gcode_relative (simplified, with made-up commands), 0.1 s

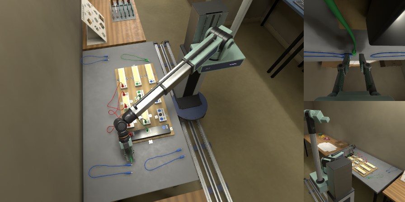R 625 -740 31, 69 8 -72, -11 99 0, 27. Base. Camera 881 -663 1096, -50 12 -86, 22 98 0

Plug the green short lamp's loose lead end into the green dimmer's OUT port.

G91 G1 X-0.1 Y0.6 Z-1.2
